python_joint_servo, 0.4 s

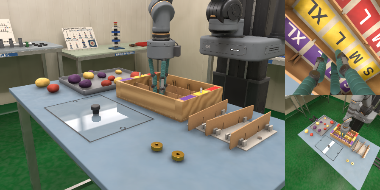R joints -26 42 33 135 -2 15 -115, 461 -4 42, 0 1 -100, -100 -6 0, 22. Torso joints 796. Base. Camera 1079 649 336, -60 -74 -32, -77 63 0
arm.servo_j([-0.451, 0.730, 0.568, 2.350, -0.043, 0.259, -2.000])
arm.gripper.move(0.022)
torso.move(0.796)
base.move(0.000, 0.000, 0.000)

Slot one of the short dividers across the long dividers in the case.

arm.servo_j([-0.442, 0.705, 0.458, 2.349, -0.083, 0.388, -1.991])
